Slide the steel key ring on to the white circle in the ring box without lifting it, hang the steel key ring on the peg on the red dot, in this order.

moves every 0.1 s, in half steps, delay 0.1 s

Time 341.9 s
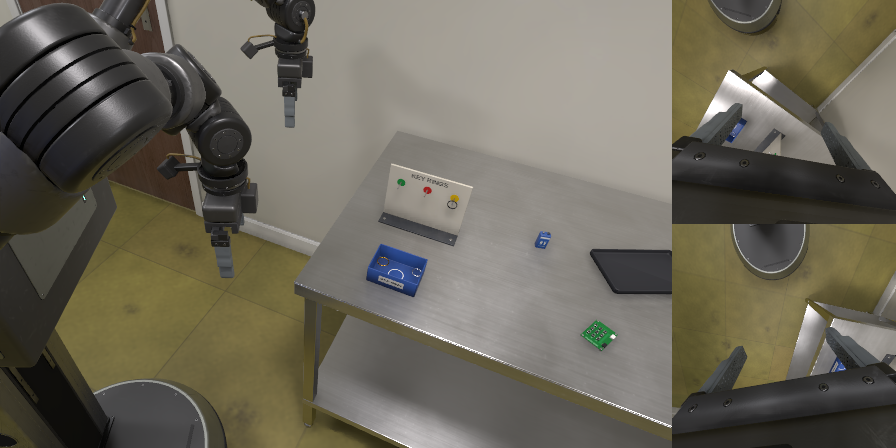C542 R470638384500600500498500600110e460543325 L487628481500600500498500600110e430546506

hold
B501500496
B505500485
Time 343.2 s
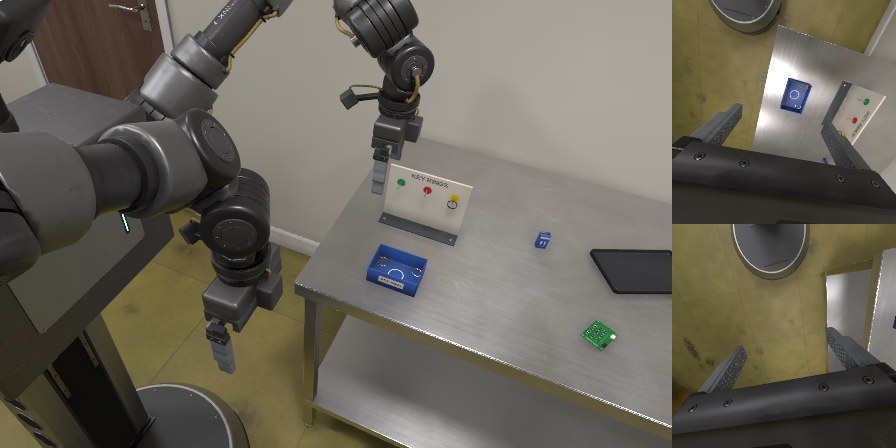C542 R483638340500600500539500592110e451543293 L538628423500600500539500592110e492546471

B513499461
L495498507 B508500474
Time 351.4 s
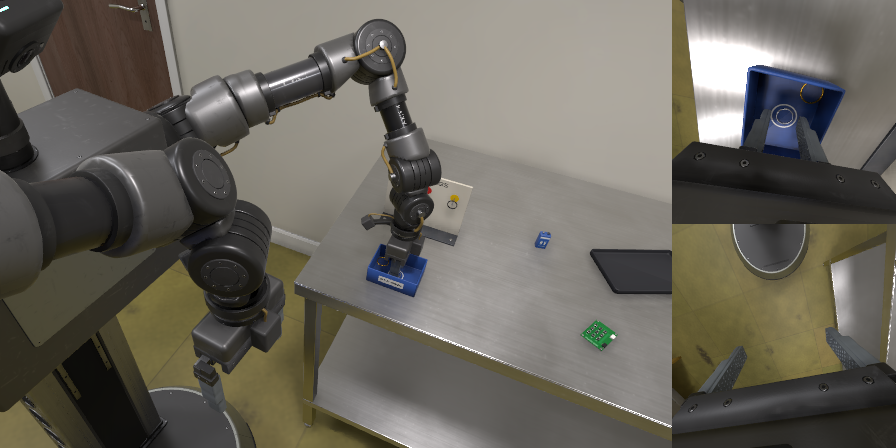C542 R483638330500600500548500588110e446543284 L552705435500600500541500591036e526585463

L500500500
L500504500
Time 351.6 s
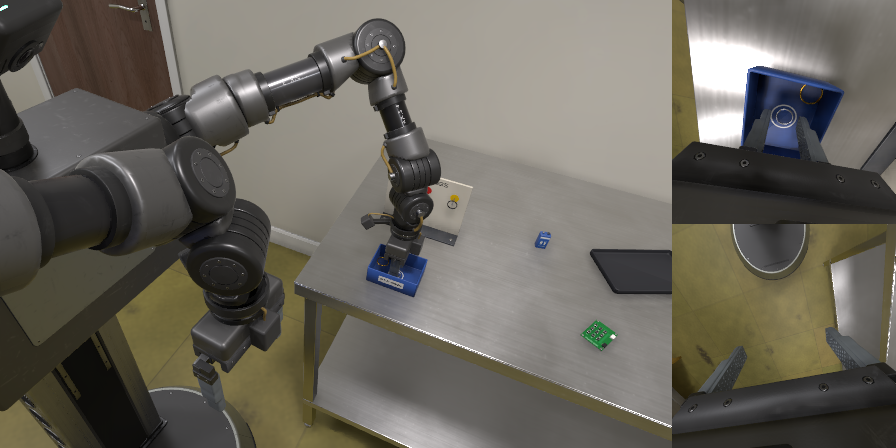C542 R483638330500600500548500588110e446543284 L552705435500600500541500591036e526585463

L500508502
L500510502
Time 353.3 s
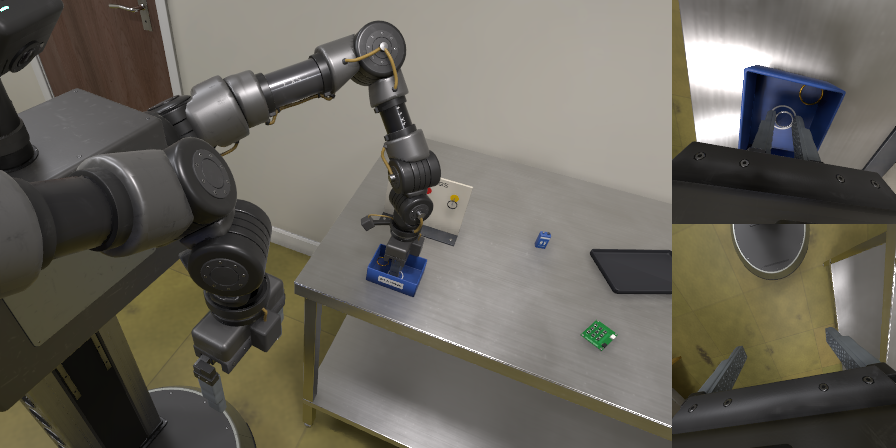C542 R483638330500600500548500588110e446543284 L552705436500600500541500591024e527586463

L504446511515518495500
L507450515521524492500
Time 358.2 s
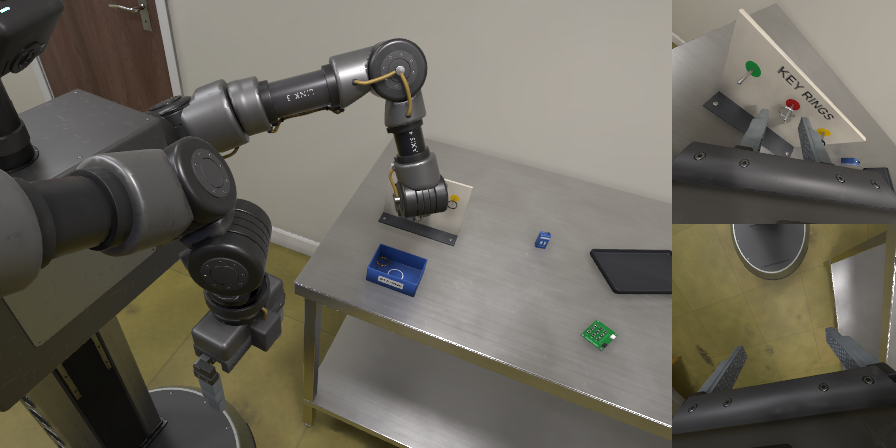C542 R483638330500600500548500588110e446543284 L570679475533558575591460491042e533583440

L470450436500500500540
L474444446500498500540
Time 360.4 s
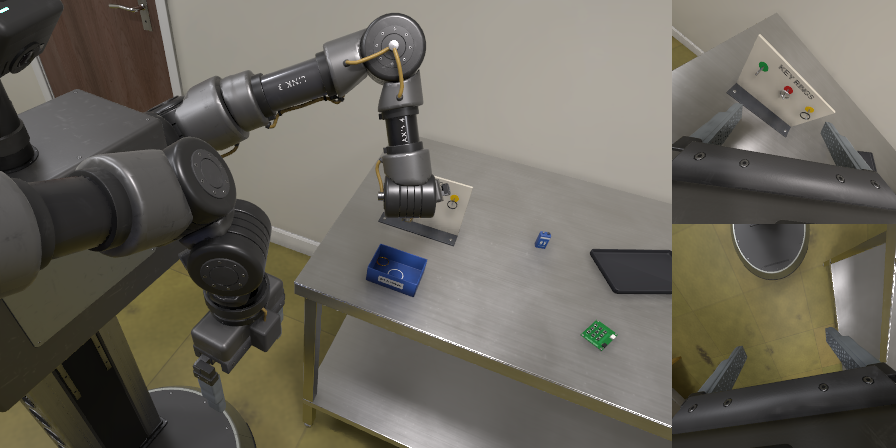C542 R483638330500600500548500588110e446543284 L563665459533558575591459491110e531572433

hold
hold
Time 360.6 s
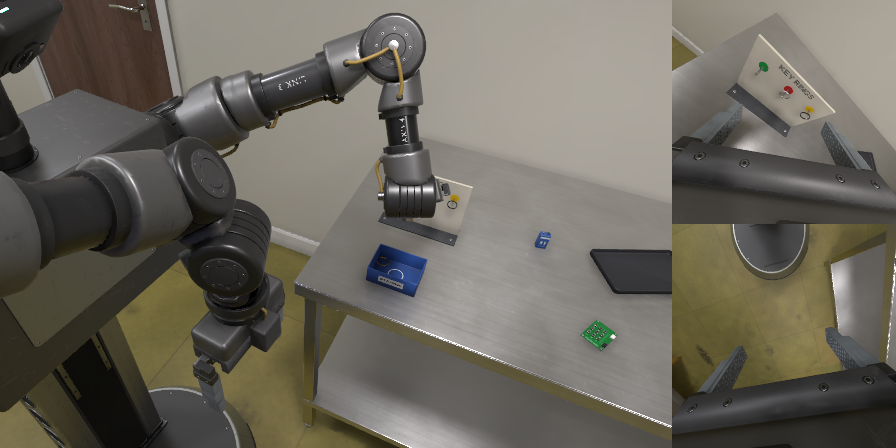C542 R483638330500600500548500588110e446543284 L563665459533558575591459491110e531572433

hold
hold
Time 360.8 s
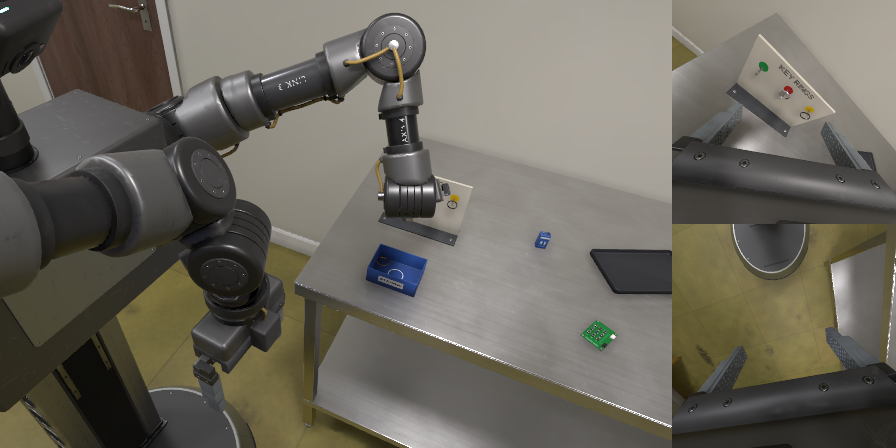C542 R483638330500600500548500588110e446543284 L563665459533558575591459491110e531572433

hold
hold
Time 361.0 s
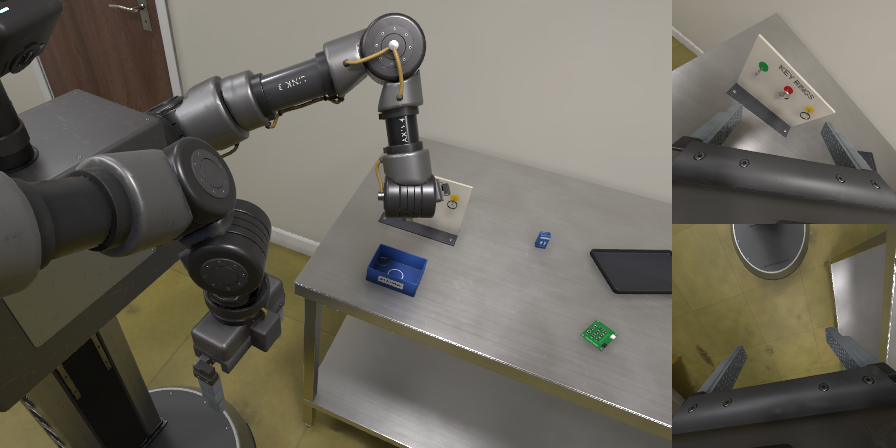C542 R483638330500600500548500588110e446543284 L563665459533558575591459491110e531572433

hold
hold
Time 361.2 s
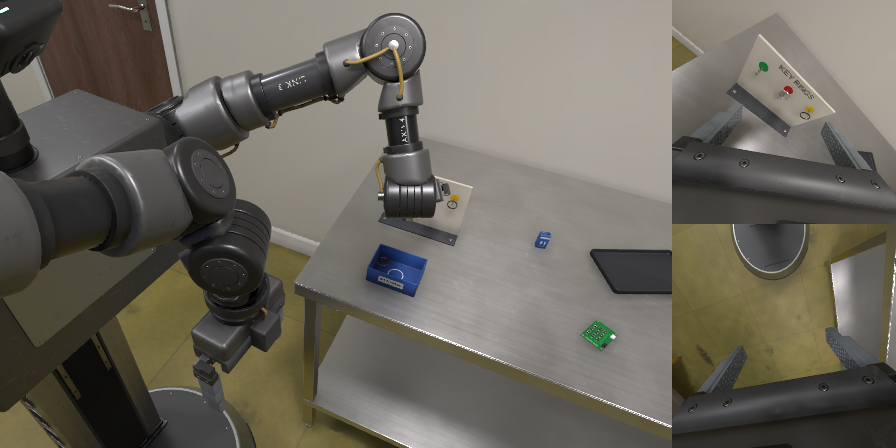C542 R483638330500600500548500588110e446543284 L563665459533558575591459491110e531572433

hold
hold
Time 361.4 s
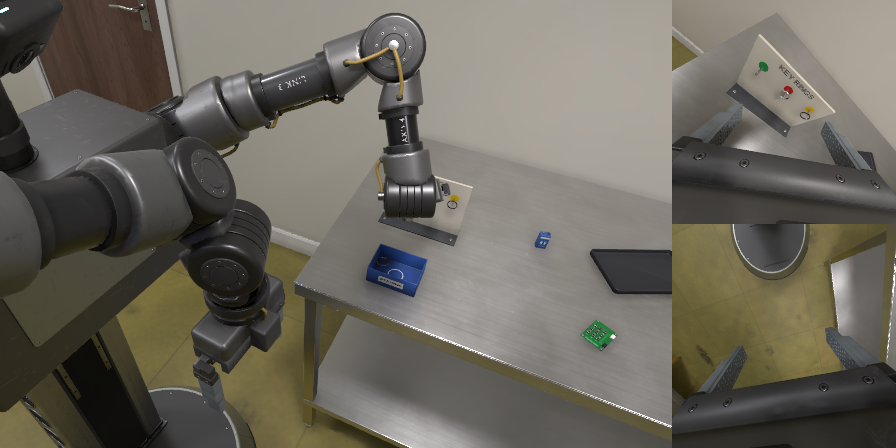C542 R483638330500600500548500588110e446543284 L563665459533558575591459491110e531572433

hold
hold
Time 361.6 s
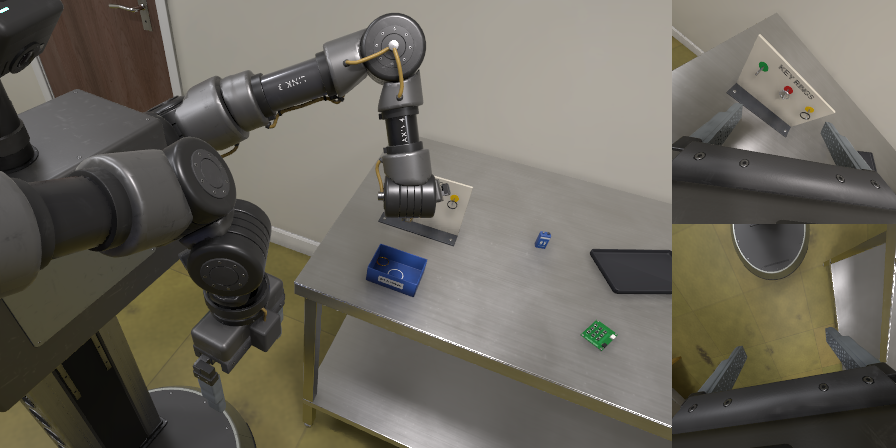C542 R483638330500600500548500588110e446543284 L563665459533558575591459491110e531572433

hold
hold
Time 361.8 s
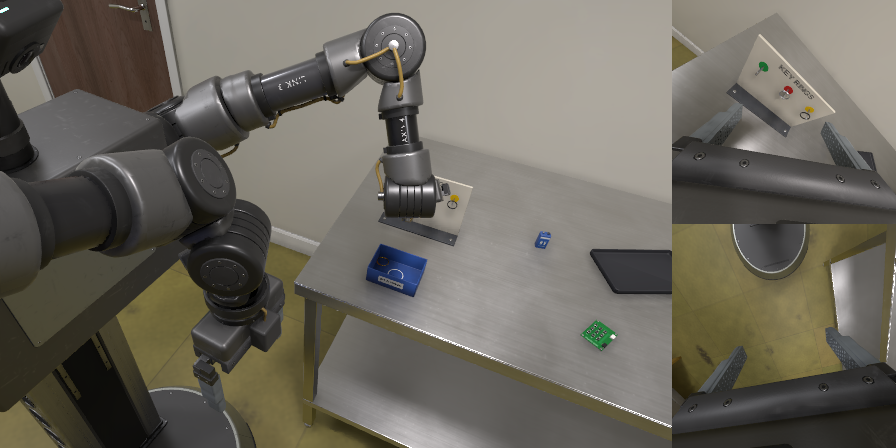C542 R483638330500600500548500588110e446543284 L563665459533558575591459491110e531572433

hold
hold
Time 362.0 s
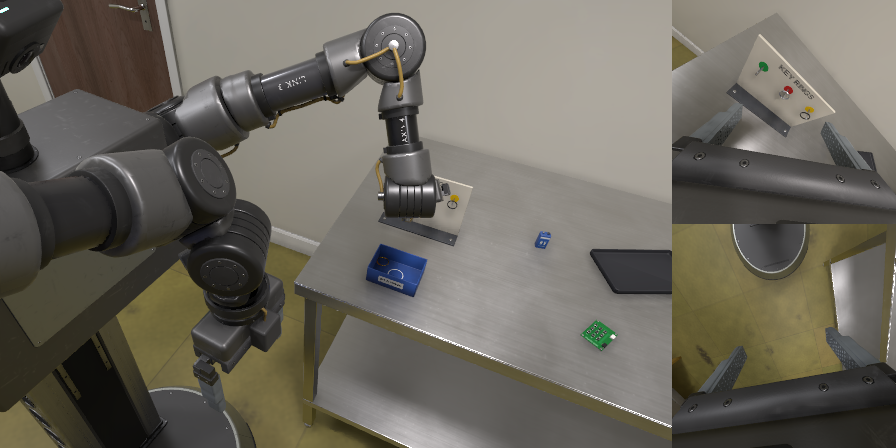C542 R483638330500600500548500588110e446543284 L563665459533558575591459491110e531572433

hold
hold
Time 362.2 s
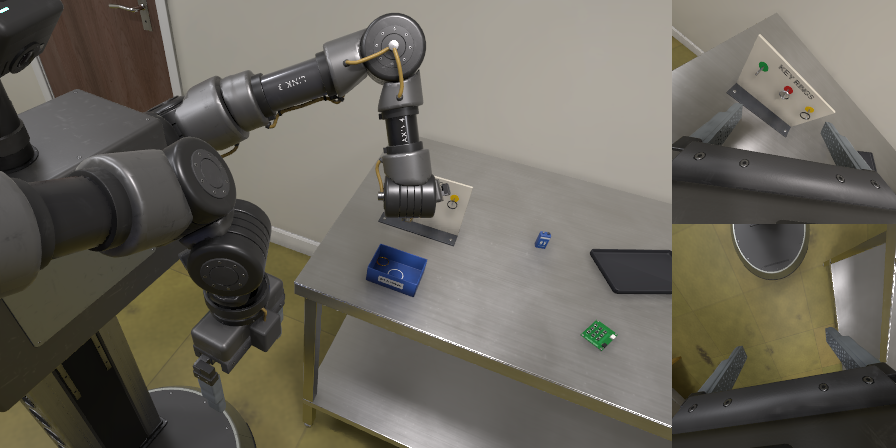C542 R483638330500600500548500588110e446543284 L563665459533558575591459491110e531572433

hold
hold
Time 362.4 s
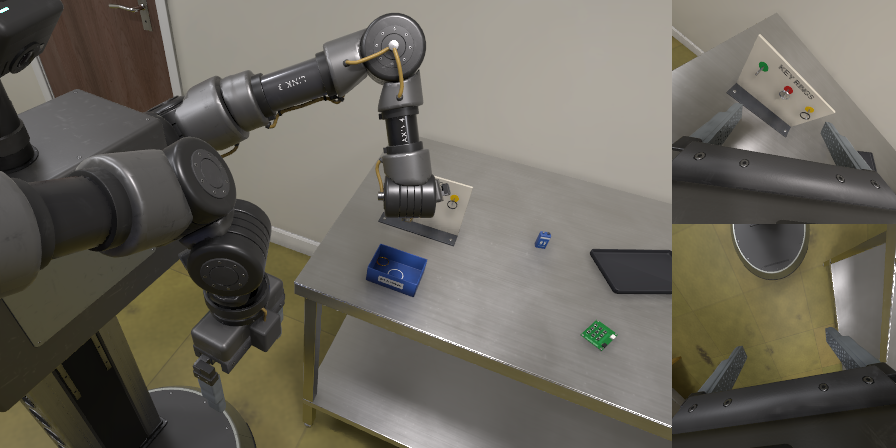C542 R483638330500600500548500588110e446543284 L563665459533558575591459491110e531572433

hold
hold
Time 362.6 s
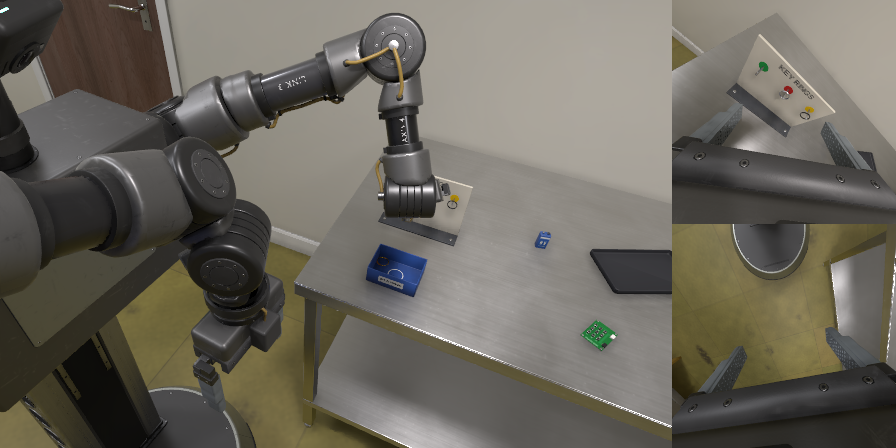C542 R483638330500600500548500588110e446543284 L563665459533558575591459491110e531572433

hold
hold
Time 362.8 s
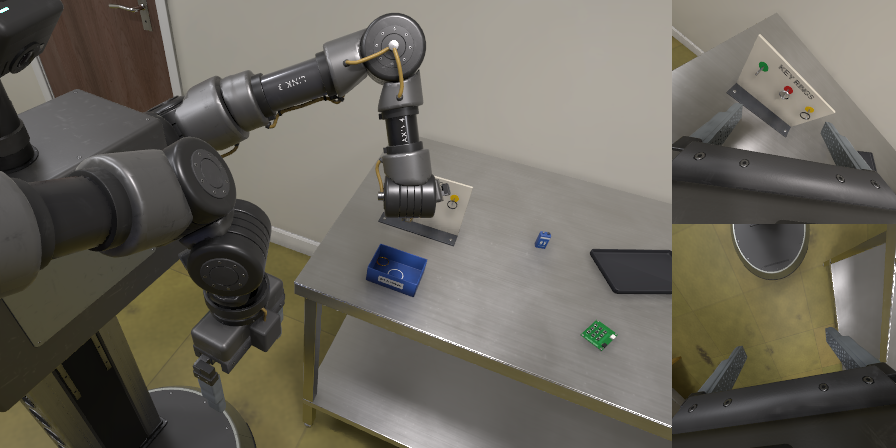C542 R483638330500600500548500588110e446543284 L563665459533558575591459491110e531572433

hold
hold
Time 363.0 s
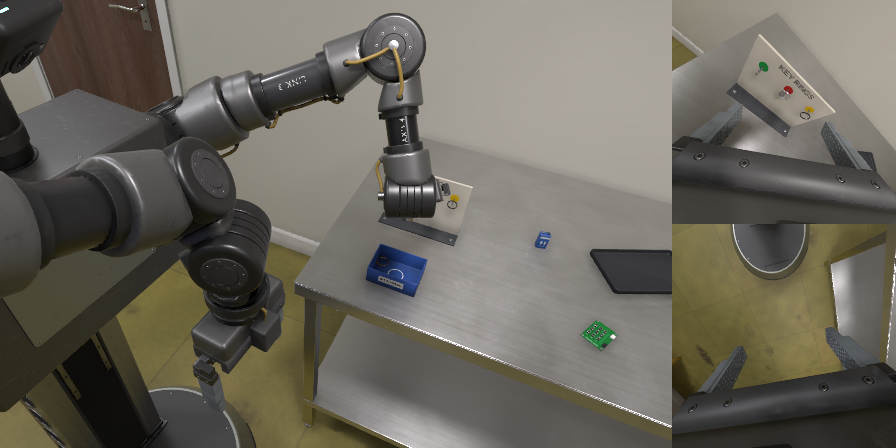C542 R483638330500600500548500588110e446543284 L563665459533558575591459491110e531572433

hold
hold
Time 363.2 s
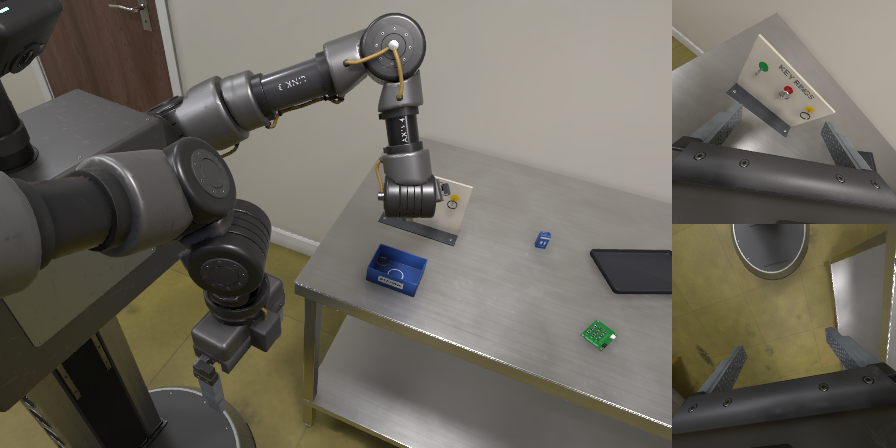C542 R483638330500600500548500588110e446543284 L563665459533558575591459491110e531572433

hold
hold
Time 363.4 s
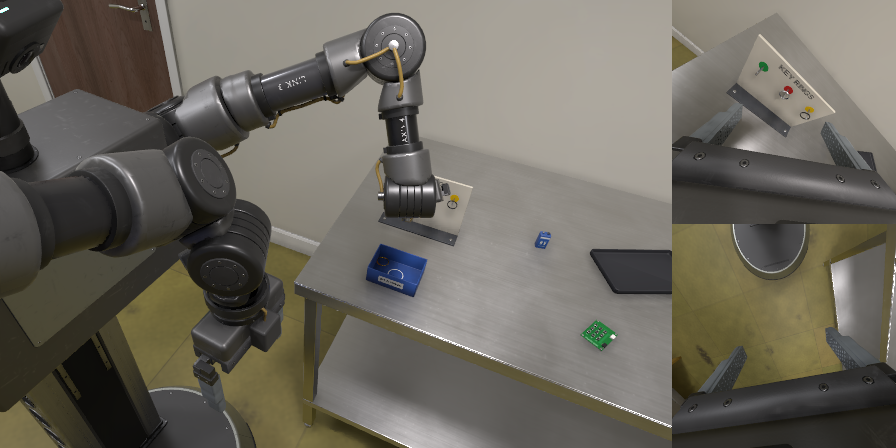C542 R483638330500600500548500588110e446543284 L563665459533558575591459491110e531572433

hold
hold
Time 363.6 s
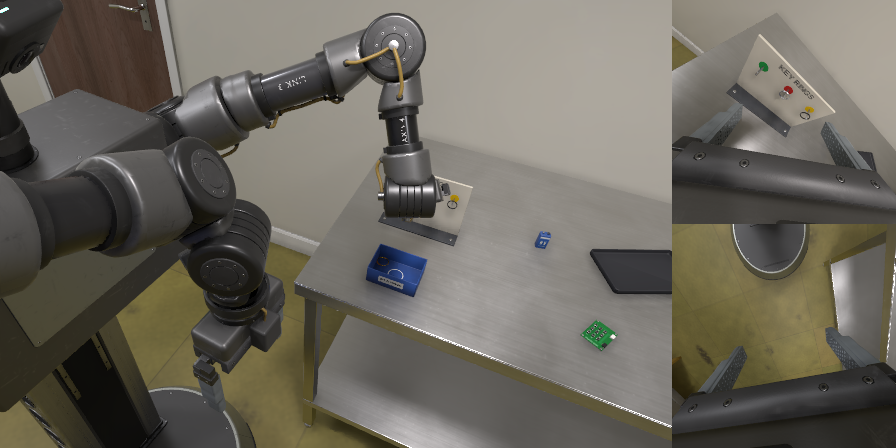C542 R483638330500600500548500588110e446543284 L563665459533558575591459491110e531572433

hold
hold
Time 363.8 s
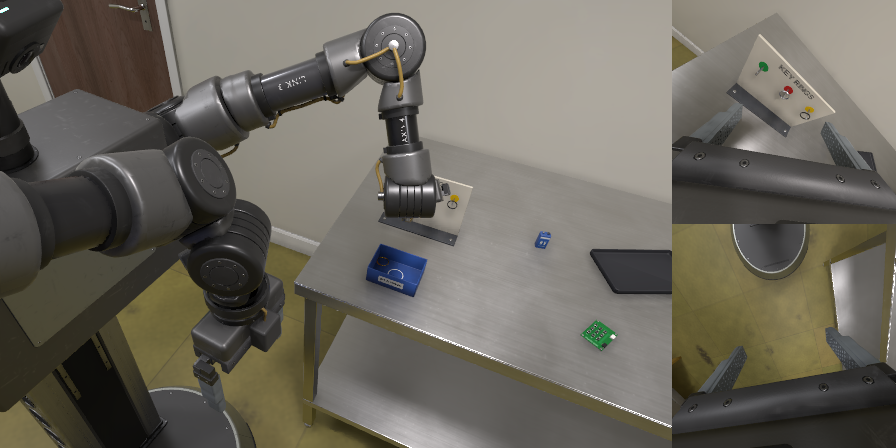C542 R483638330500600500548500588110e446543284 L563665459533558575591459491110e531572433

hold
hold
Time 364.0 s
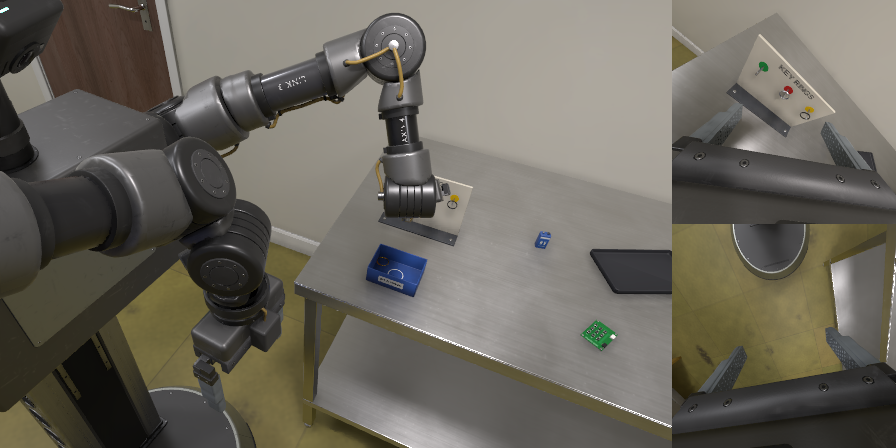C542 R483638330500600500548500588110e446543284 L563665459533558575591459491110e531572433

done
